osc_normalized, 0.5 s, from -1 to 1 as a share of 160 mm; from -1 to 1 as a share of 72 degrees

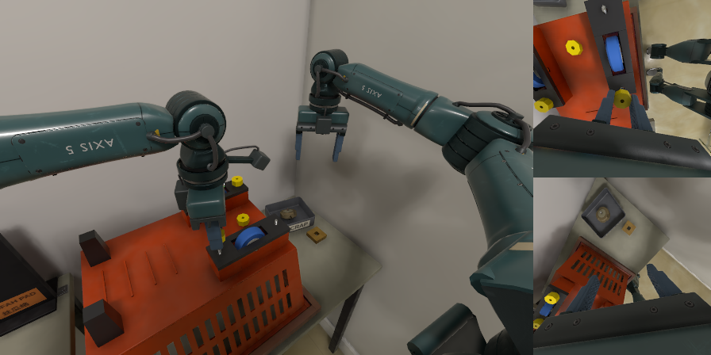R 517 -400 367, 0 1 -100, -54 -84 0, 83. L 399 -94 347, 0 0 -100, -95 30 0, 27. Base. Camera 108 -41 663, 73 -38 -57, -46 -89 0

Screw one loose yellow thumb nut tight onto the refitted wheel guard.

[0.000, 0.000, 0.000, 0.000, 0.000, 0.000, -0.51, 0.002, 0.003, -0.095, 0.000, 0.000, 0.000, 0.57, 0.000, 0.000, 0.000]
